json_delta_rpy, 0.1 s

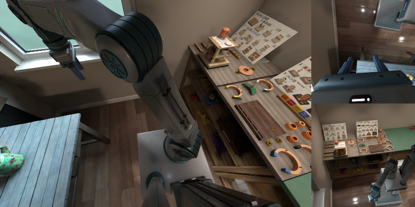R 417 418 1155, 0 1 -100, -97 -25 0, 63. Base. Camera -10 139 1493, 51 -9 -86, -17 -99 0

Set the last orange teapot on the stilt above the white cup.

{"base": {"forward": -21.1, "left": 0.6, "turn_left": -3.5}}
